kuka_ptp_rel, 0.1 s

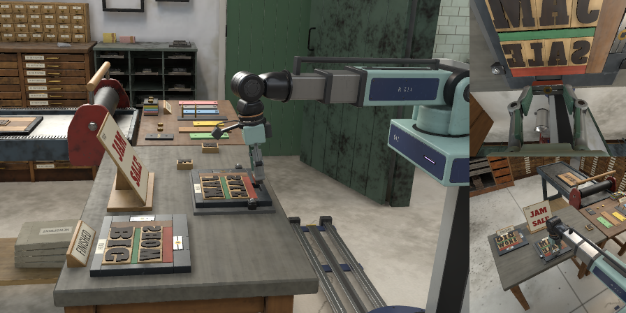R joints -10 92 75 78 2 -101 12, 618 110 932, -15 1 -99, -2 -100 0, 55. Torso joints 647. Camera 861 1327 1395, -14 -94 -32, -99 14 3

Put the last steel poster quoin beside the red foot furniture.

PTP_REL {A1 -0.12, A2 -0.06, A3 -0.2, A4 -0.2, A5 -0.44, A6 -0.06, A7 -0.18}
GRIP(43.5)
